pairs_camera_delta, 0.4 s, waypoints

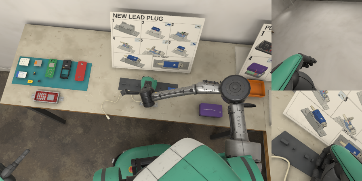R 45 -9 1065, -1 31 95, 14 -94 31, 2, tips 18 34 106, 19 58 108, 7 43 71, -9 40 63, -21 39 57. L -452 203 733, 35 -91 23, 88 40 25, 96, tips 15 12 123, 21 -106 124, 4 -106 125, -13 -107 122, -28 -104 102. Camera 1012, 1 -31 -95

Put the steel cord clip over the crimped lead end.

R: position x=+0 y=-4 z=-12 rotation rx=+0.1 ry=-0.1 rz=+0.0 grip=-2 thumb thumb_x=+0 thumb_y=+3 thumb_z=-2 index index_x=+1 index_y=-4 index_z=-2 middle middle_x=+0 middle_y=+0 middle_z=-5 ring ring_x=+0 ring_y=+0 ring_z=-5 little little_x=+0 little_y=+1 little_z=-3
